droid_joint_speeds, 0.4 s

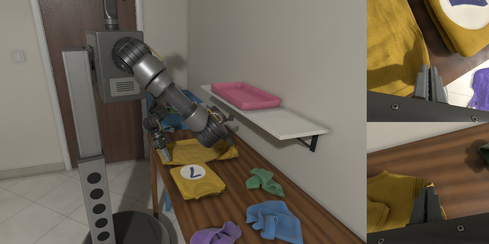R joints 38 30 -66 96 -29 -73 103, 580 -202 109, 63 -13 -77, -18 -98 2, 2. L joints 49 1 -118 104 -27 -60 112, 251 -105 44, 23 -44 -87, -74 -66 14, 2. Torso joints 864. Base. Camera -160 -1109 699, 41 83 -38, 90 -44 1

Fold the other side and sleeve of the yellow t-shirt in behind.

[0.14, -0.17, -0.20, -0.07, 0.03, -0.08, 0.01, 0.97, 0.00, 0.19, 0.03, 0.13, 0.18, 0.13, 0.03, 0.97, 0.001, 0.000, 0.000, 0.000]
